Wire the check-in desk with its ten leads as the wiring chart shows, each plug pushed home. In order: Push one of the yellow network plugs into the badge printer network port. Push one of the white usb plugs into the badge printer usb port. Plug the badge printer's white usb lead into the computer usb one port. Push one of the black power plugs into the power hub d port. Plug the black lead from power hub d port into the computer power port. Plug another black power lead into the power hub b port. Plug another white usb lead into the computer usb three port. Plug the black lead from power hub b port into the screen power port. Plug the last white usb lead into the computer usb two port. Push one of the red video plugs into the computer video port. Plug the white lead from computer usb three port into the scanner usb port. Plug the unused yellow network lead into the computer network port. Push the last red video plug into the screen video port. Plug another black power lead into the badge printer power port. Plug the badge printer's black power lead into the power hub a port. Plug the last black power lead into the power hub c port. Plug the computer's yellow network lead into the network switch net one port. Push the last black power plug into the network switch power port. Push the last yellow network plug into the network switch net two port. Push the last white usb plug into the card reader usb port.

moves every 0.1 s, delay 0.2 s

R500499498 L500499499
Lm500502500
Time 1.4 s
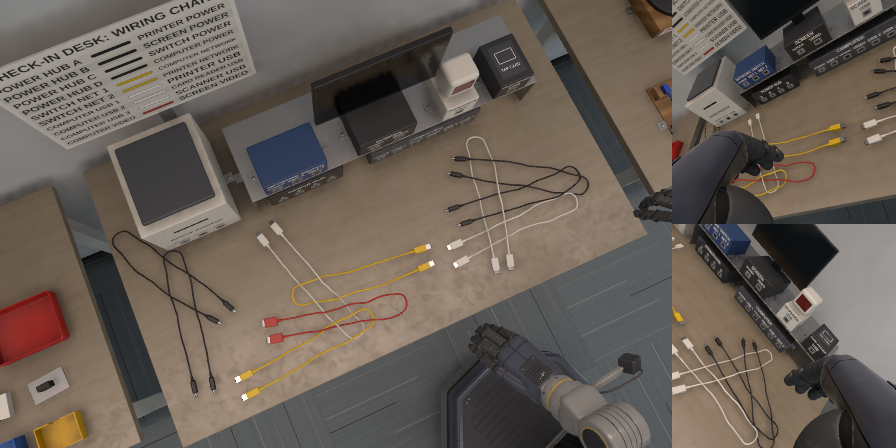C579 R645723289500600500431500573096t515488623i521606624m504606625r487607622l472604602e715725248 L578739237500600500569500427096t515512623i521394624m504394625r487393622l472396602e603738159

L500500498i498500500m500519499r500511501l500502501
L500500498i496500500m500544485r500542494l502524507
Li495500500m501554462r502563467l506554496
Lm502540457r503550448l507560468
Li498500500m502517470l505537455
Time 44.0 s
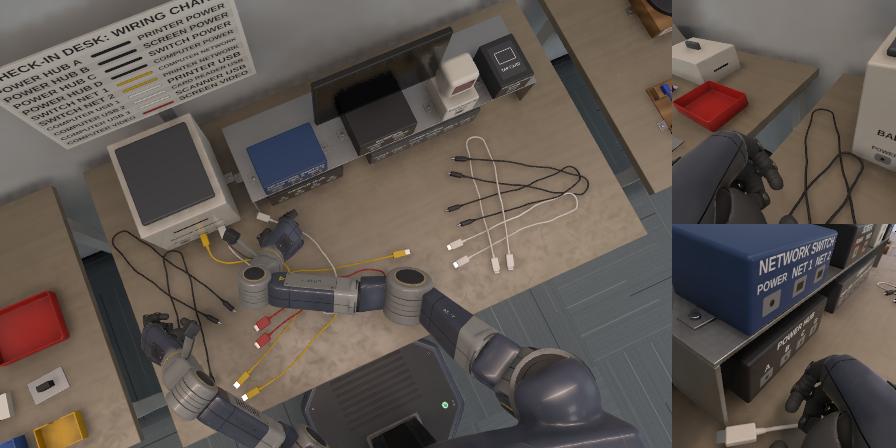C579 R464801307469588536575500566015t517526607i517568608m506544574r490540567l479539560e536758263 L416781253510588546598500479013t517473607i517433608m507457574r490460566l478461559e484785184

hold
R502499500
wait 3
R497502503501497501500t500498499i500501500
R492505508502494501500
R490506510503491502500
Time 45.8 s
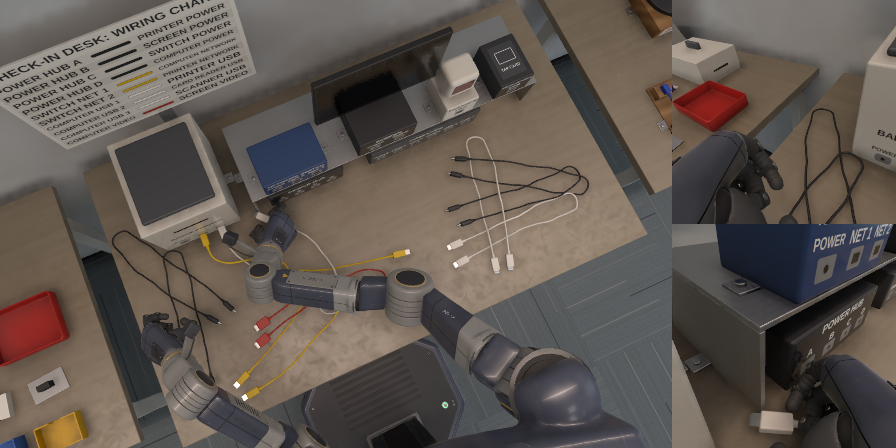C579 R457810311460585534564500577017t517524606i517569608m506544574r490540567l479539560e537759263 L416781253510588546598500479013t517473607i517433608m507457574r490460566l478461559e484785184

Rt500504500i500496500
Ri500495500
Rt500504500i500495500
Rt500503500i501495500
Ri501495500
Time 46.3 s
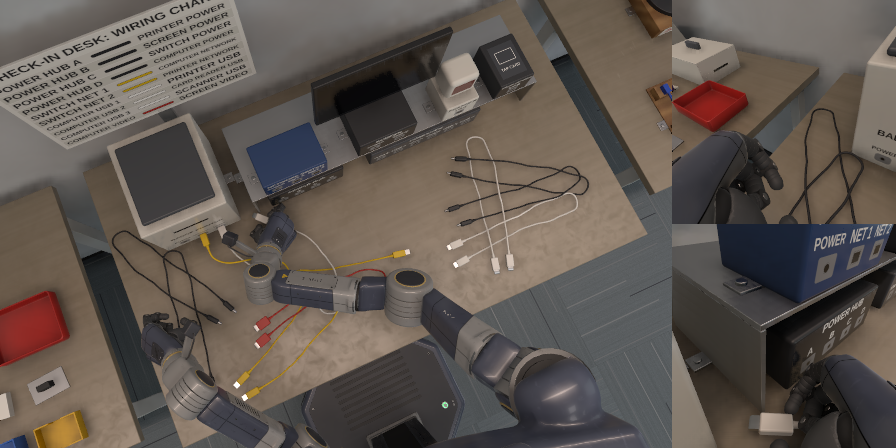C579 R457810311460585533564500577011t518528606i517565608m506543574r490540566l479539560e537759263 L416781253510588546598500479013t517473607i517433608m507457574r490460566l478461559e484785184

Rt500502500i501495500
Rt500503499i500495498l500500499
Rt501515494i502485492m500500497r500501498l500500498
Rt503525486i505477484r500500497l500500497
Rt504526485i506476483m500500497r500500497
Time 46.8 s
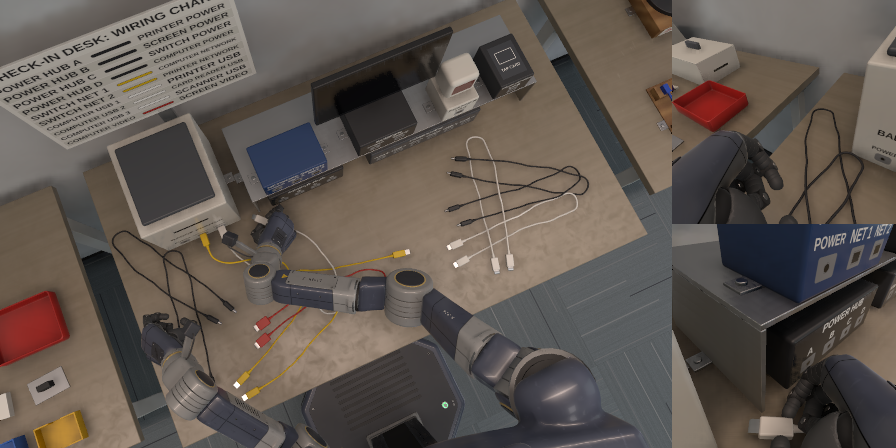C579 R457810311460585533564500577006t518531606i518560608m506543573r490540565l479539559e537759263 L416781253510588546598500479013t517473607i517433608m507457574r490460566l478461559e484785184

Rt503526483m500500497r500500497l501500497
Ri506476483m500500497r500500497
Rt502527482i506475482m500500497r500500497l501501498
Rt502528480i506474480m500500497r500500497l500500498
Rm500500497l500500498
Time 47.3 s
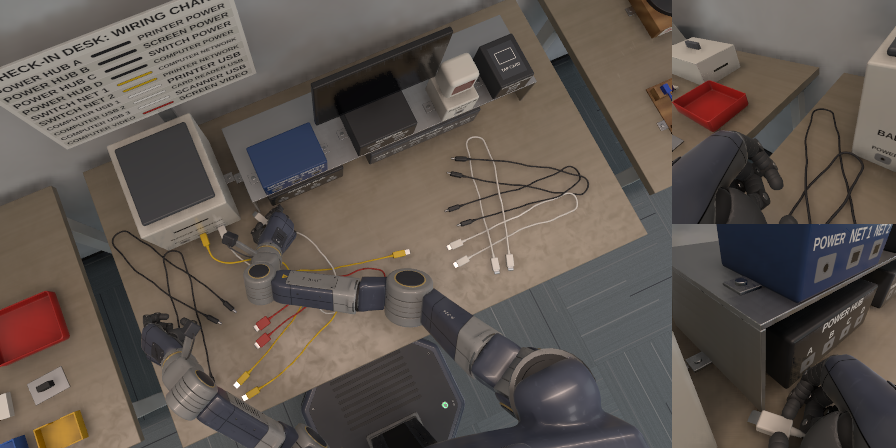C579 R457810311460585534564500577004t520532607i518560608m506544568r491540560l479539555e537759263 L416781253510588546598500479013t517473607i517433608m507457574r490460566l478461559e484785184

R502500499m500500497r499501498l500500498
R506498496
R511494492i506473480m500501498l500501499
R516478492500502500500t500525483i505475483m500501498r500501498l500501499
R522465496500503500500t500521487i505479487m500501497l500501498
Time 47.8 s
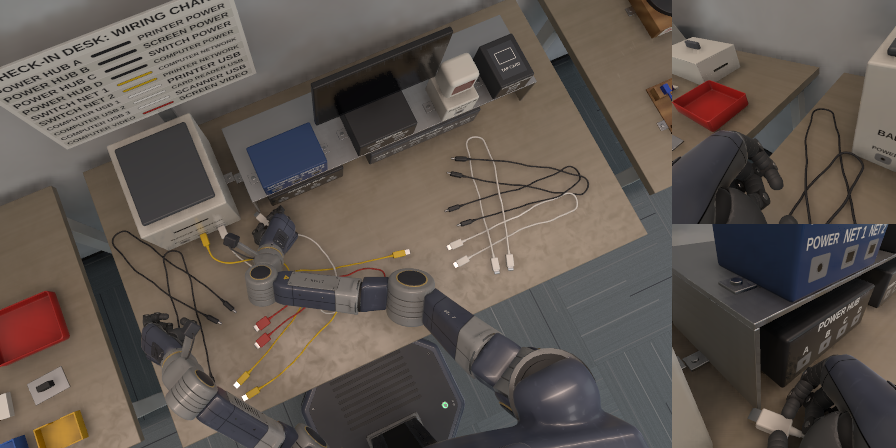C579 R459809309460585533564500577004t521533607i518560608m506544564r490541558l479540552e540761263 L416781253510588546598500479013t517473607i517433608m507457574r490460566l478461559e484785184

R533472504500505500500t499516490i504482490r500501498e523507511
R545487511500507499500t499518488i504481488m500501499r500501499l500501499e530511509
R550497514499508499500t500521486i505479486r500502500e534515503
R551500515499508499500t500524484i505477484m500500501e533515499
R551500515499509499500t501526481i506475481e532513497
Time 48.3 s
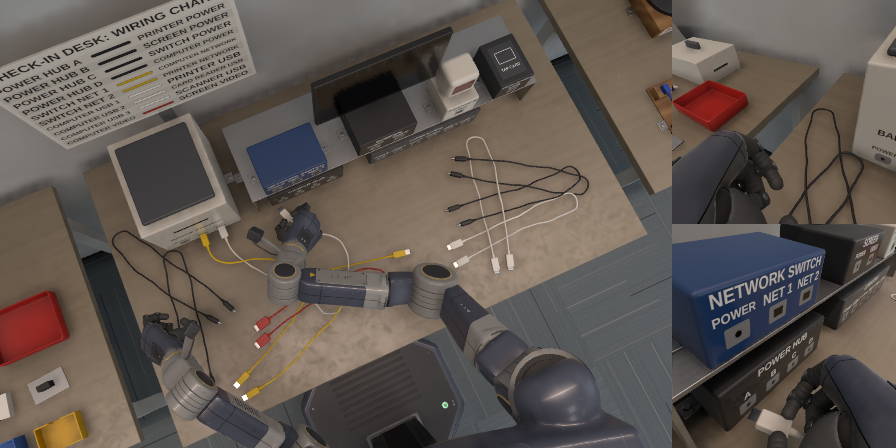C579 R479798312464586537571500570005t521532608i518559609m506545561r490542555l478542550e554767266 L416781253510588546598500479013t517473607i517433608m507457574r490460566l478461559e484785184

R550500514499509499500t501528479i506473479e530512494
R550501513499509499500e528511492
R550501514500510499500e527510491
R550501514500510499500i506473479e525509490
R550501514499509499500
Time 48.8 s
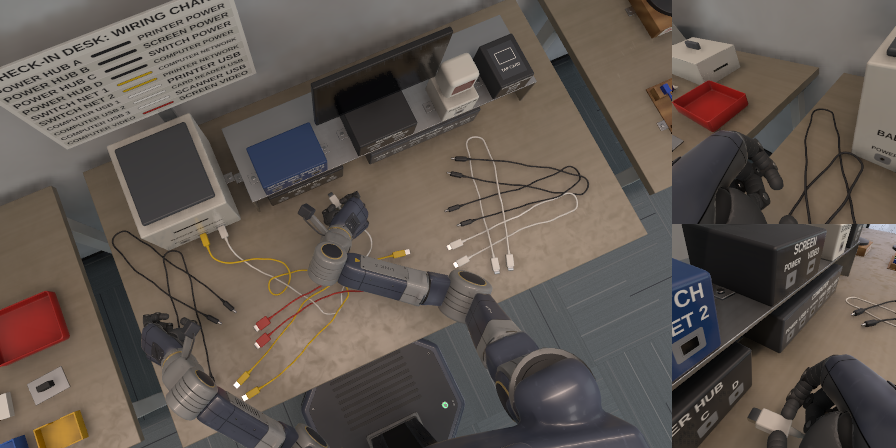C579 R507799321471587541582500557004t521533608i518559609m506545562r490543556l478542550e571774263 L416781253510588546598500479013t517473607i517433608m507457574r490460566l478461559e484784184

R550501514499509499500t501527480i506474480
R550501514499508499500
R549501514499507500500t500524484i505477484r499500499
R547502517500507500500t499520487i504480487m500501499r499501498l500501499e516504489
R534509526500505499500t498515491i503484491e511498503
